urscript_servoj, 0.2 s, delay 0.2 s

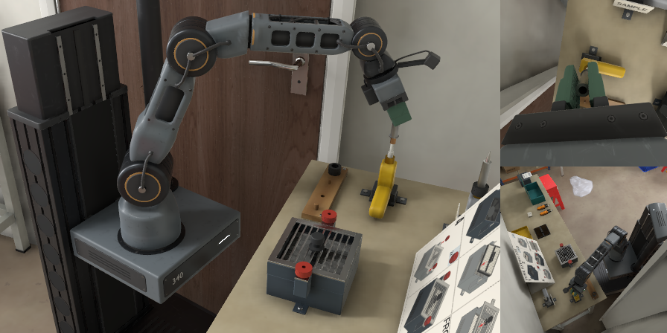R joints -36 14 79 0 58 0, 497 319 209, 39 28 -88, 59 -81 0, 15. Torso joints 297. Base. Camera 859 -764 740, -48 71 -52, 82 57 2
servoj([-0.6294, 0.2513, 1.3705, -0.0004, 1.0199, 0.0048])
rq_move(214)
set_torso([0.297])
set_base([0.000, 0.000, 0.0000])

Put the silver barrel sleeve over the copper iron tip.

servoj([-0.6281, 0.2516, 1.4833, 0.0003, 0.9069, 0.0031])
rq_move(255)
